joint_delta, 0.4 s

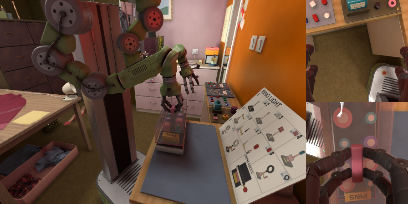R joints -45 -36 74 77 57 -134 71, 317 82 153, 3 20 -98, 90 43 11, 11, tips 19 -13 145, 18 14 145, -18 14 145, -18 -14 145. L joints 66 -51 52 115 61 -122 84, 265 410 151, 40 12 -91, 21 -98 -4, 126, tips 18 74 147, 18 -74 147, -18 -74 147, -18 74 147. Torso joints 744. Base. Camera 640 -443 495, -58 68 -45, 77 64 -3

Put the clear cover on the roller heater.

R497509477502481526479489t500530482i500458472m500461474r500539474 L500500499500500500500500 B500500500
